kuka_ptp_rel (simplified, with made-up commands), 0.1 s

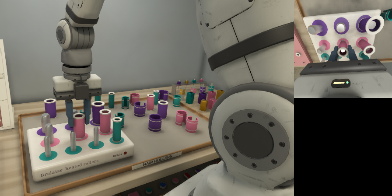R joints -6 25 122 0 32 17, 495 46 97, 1 0 -100, -19 -98 -1, 31. Torso joints 512. Camera -19 276 376, 69 -63 -35, -66 -75 7

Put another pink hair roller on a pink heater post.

GRIP(41.3)
